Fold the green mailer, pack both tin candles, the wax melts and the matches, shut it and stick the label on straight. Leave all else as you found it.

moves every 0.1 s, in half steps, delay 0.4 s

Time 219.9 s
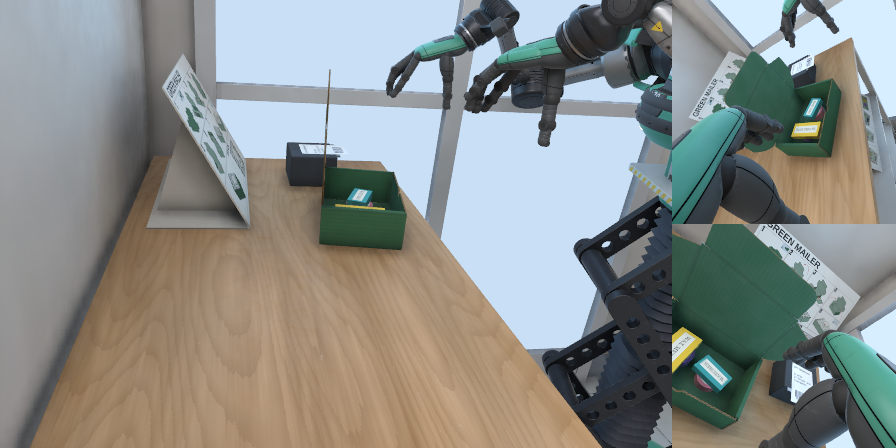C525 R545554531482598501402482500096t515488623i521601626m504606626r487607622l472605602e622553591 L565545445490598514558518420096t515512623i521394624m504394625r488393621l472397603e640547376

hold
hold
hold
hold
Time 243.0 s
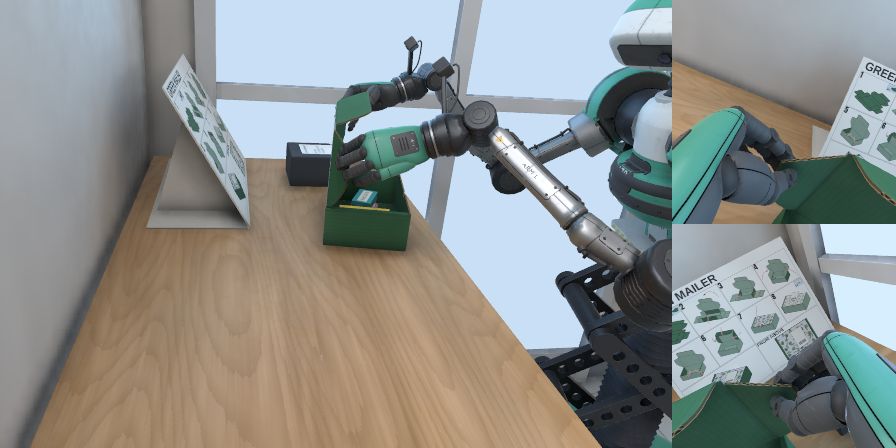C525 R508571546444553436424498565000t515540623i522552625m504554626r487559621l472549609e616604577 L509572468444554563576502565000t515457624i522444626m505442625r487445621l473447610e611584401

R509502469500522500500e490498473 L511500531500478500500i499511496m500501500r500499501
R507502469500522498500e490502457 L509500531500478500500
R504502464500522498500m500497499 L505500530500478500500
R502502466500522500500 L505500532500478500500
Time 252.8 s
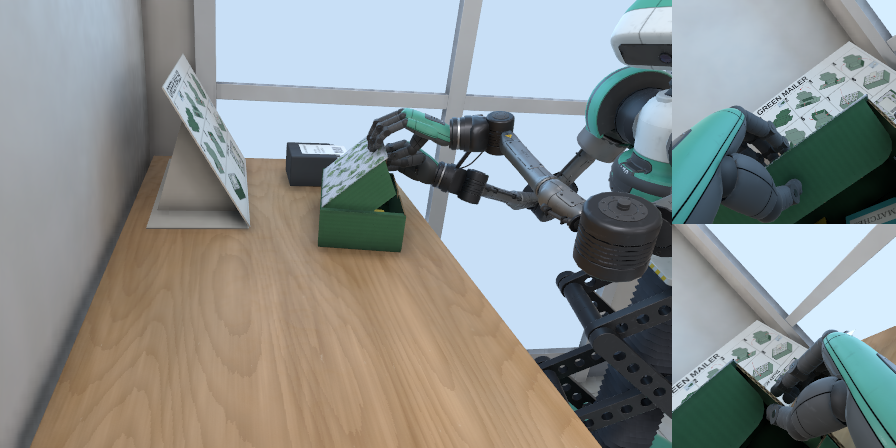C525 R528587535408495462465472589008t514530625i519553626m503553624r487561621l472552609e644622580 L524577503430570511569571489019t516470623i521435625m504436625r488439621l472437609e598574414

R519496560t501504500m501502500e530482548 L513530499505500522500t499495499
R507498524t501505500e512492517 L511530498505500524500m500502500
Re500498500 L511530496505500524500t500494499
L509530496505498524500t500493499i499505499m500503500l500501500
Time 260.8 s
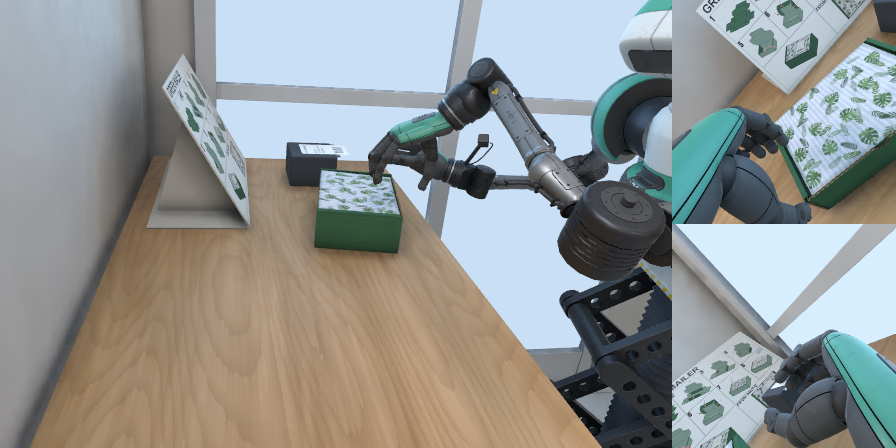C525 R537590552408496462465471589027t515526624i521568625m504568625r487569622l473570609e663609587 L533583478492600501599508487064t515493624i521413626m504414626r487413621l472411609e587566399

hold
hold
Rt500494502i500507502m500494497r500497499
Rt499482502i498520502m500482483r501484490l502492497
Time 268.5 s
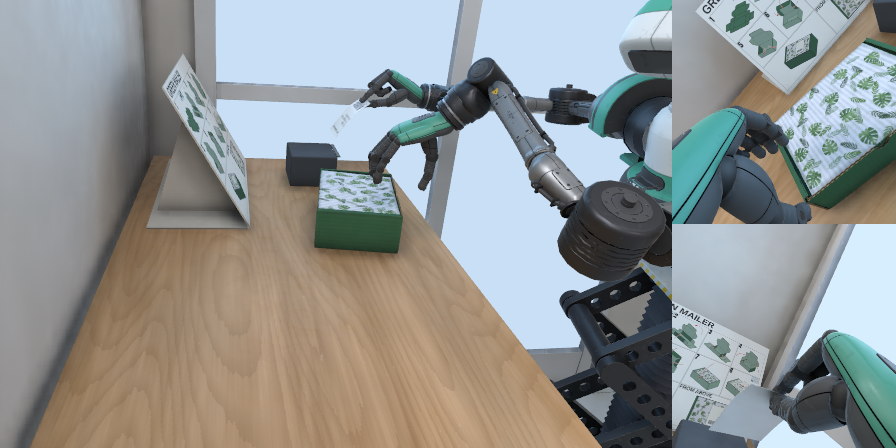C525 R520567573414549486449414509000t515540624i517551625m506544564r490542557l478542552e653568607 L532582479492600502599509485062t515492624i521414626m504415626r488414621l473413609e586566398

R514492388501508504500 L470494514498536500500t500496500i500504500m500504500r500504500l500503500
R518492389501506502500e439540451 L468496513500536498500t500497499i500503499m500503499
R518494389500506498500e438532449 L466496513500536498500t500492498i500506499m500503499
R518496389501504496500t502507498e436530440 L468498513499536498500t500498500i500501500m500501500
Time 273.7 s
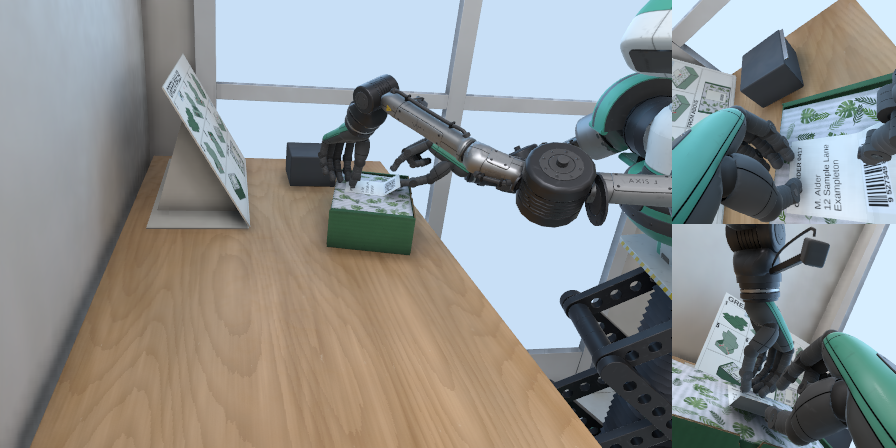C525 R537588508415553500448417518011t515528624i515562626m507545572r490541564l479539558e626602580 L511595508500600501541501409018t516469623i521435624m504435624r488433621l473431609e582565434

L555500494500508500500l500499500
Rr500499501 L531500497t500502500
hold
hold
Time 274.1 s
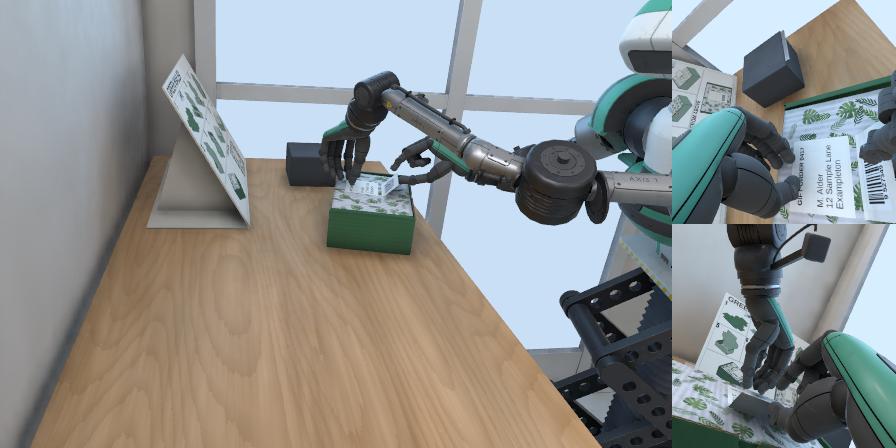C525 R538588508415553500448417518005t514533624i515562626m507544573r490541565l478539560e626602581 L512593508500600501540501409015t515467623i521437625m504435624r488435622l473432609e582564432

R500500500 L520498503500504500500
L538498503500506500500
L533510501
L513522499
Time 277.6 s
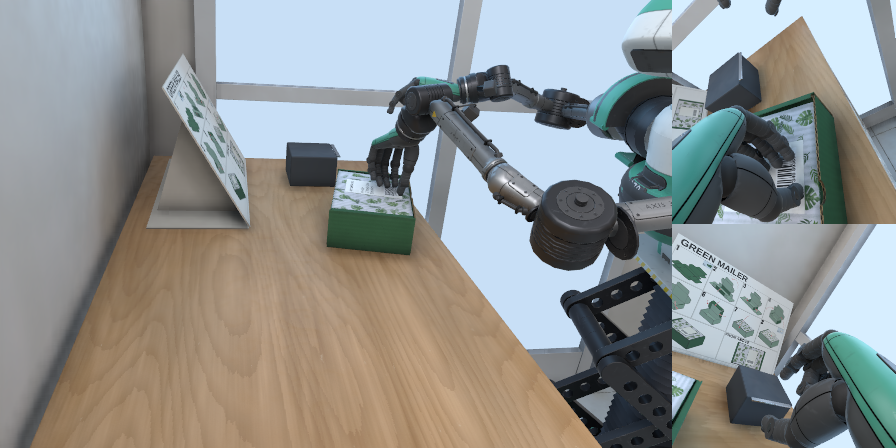C525 R540570551438579498422440519026t515519624i515576626m507543574r490540566l479539560e648569606 L535596507500600500535500406024t515473624i521433625m504434625r487433621l473432609e583573417

L497470497t500517499i499480499m501481500r500489500l500487500
L498438491t500511500m501482500r500492500
L502422476t500504500i501498500m500497499
L504428456i501504501m499503500r500498500
L505446435m499506500e502476455
L504462419
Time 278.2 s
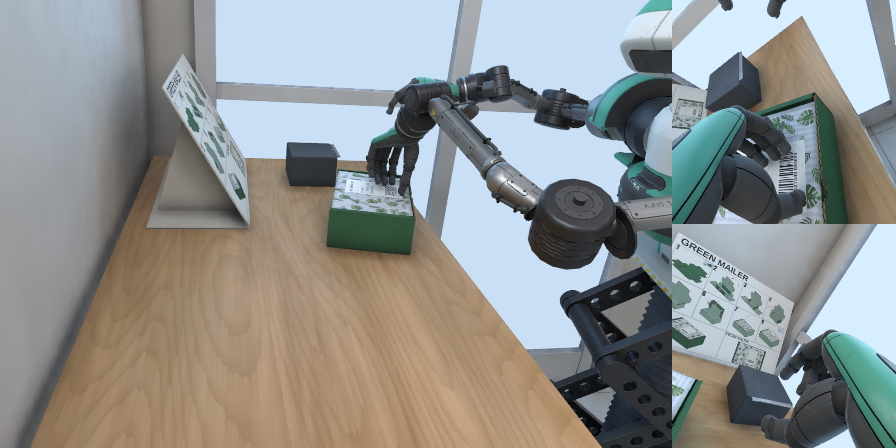C525 R540570551439579498422440519026t515519624i515576626m507543574r490540566l479539560e648570606 L535594507501600500535499406048t515483624i520420625m504420626r487423622l473421609e583572417

L505472407
L509474401
L510474402
L509474401
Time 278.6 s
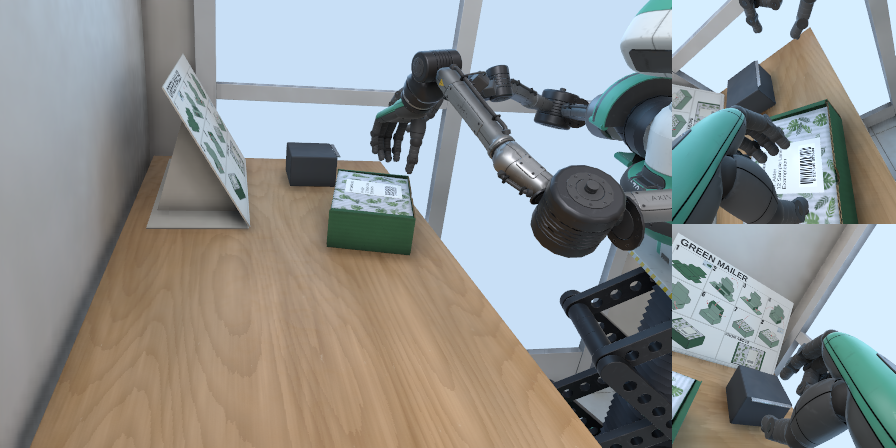C525 R540570551439579498422440519026t515519624i515576626m507543574r490540566l479539560e648570606 L535580499500600500535500406054t515487624i521419625m504418625r487420621l473417609e583566412

L507478401
L507478401
L506482421e525490454
L503490460
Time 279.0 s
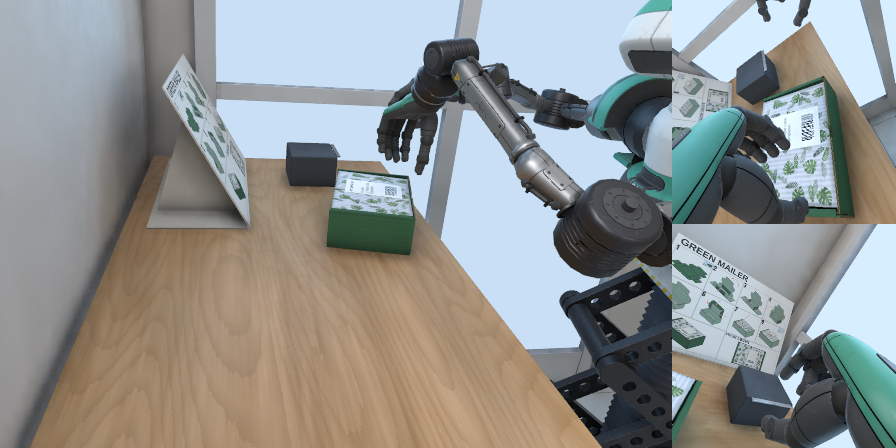C525 R540570551439579498422440519026t515519624i515576626m507543574r490540566l479539560e648570606 L537574480500600500535500406052t515487624i521419626m504419625r487419621l473417609e587566398

L502496490
hold
L500500502
hold
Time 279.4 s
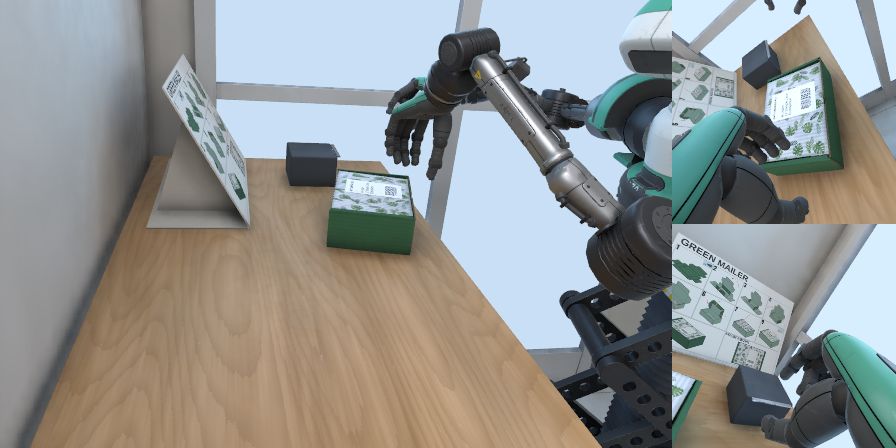C525 R540570551439579498422440519026t515519624i515576626m507543574r490540566l479539560e648570606 L538570461500600500535500406052t515487624i521419626m504419625r487419621l473417609e592566386

hold
hold
hold
hold
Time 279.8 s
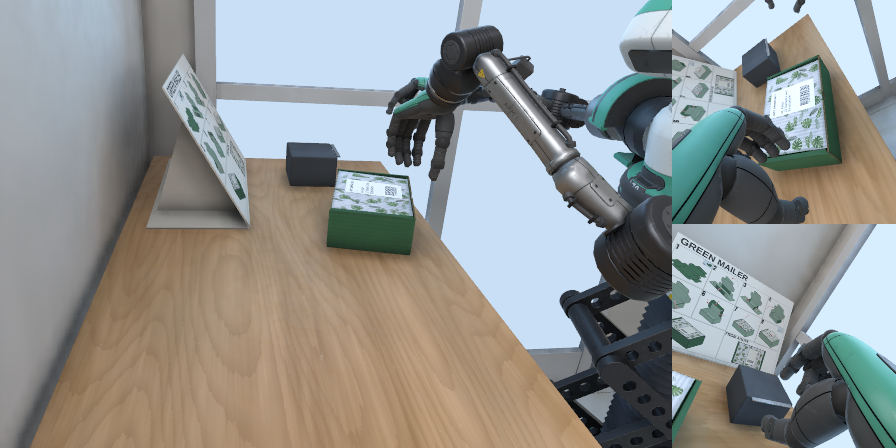C525 R540570551439579498422440519026t515519624i515576626m507543574r490540566l479539560e648570606 L539569460501600500535500406052t515487624i521419626m504419625r487419621l473417609e593565386

hold
hold
hold
hold
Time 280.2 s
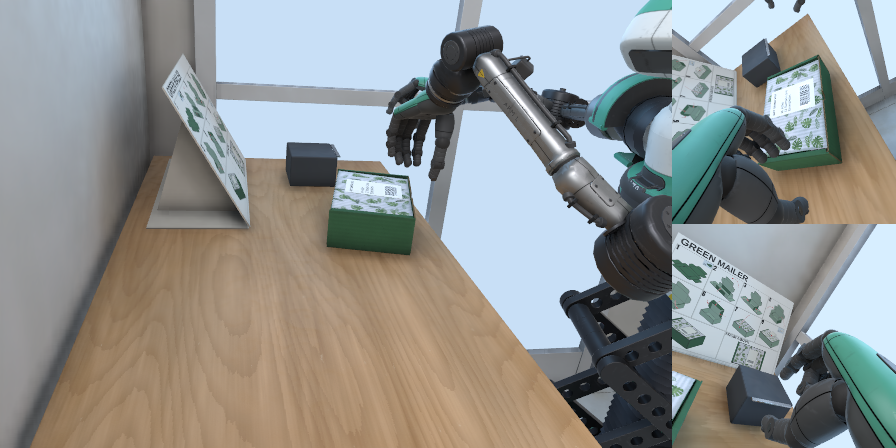C525 R540570551439579498422440519026t515519624i515576626m507543574r490540566l479539560e648570606 L539569460501600500535500406052t515487624i521419626m504419625r487419621l473417609e593565386

hold
hold
hold
hold
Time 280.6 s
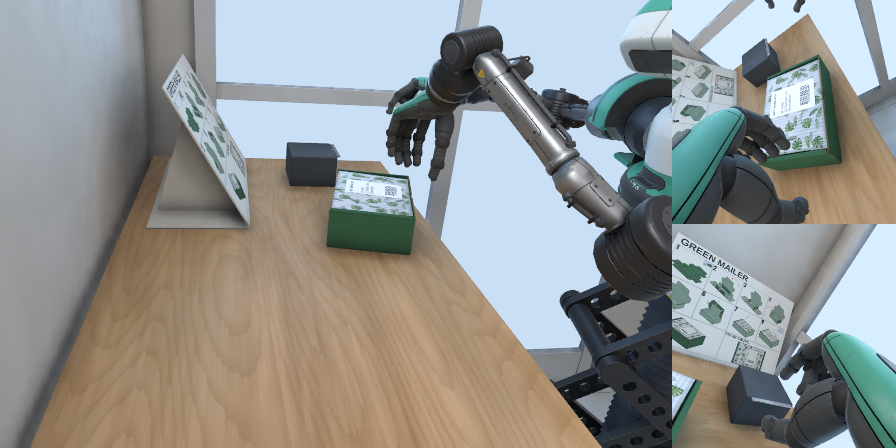C525 R540570551439579498422440519026t515519624i515576626m507543574r490540566l479539560e648570606 L539569460501600500535500406052t515487624i521419626m504419625r487419621l473417609e593565386

done
